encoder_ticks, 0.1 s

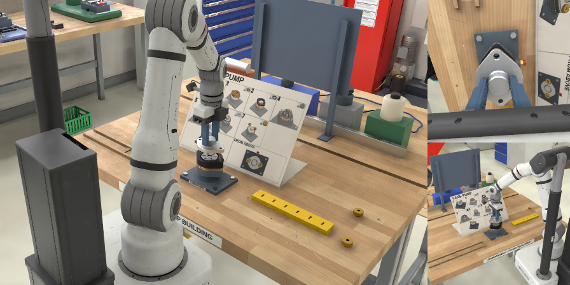R joints -28 13 118 0 49 -67, 440 206 995, 0 0 -100, 99 10 0, 33. Torso joints 481. Base. Camera -474 -720 1675, 63 62 -47, 72 -70 3
1724,2197,3390,2047,2604,1280,33,481,0,0,2048

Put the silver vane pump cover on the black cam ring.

1723,2201,3395,2047,2595,1281,0,481,0,0,2048
